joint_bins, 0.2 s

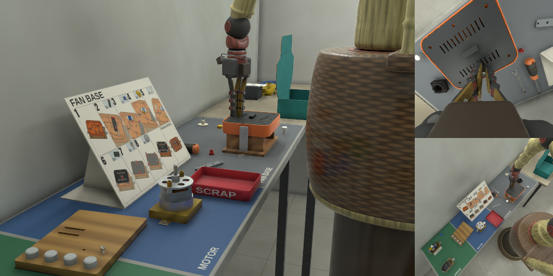R joints 27 34 39 82 1 25 170, 538 -258 118, 0 1 -100, 31 95 1, 8. Torso joints 413. Base. Camera -88 995 414, 49 -83 -27, -86 -51 0

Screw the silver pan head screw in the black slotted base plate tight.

128 128 128 128 127 127 128 44 128 128 128 128
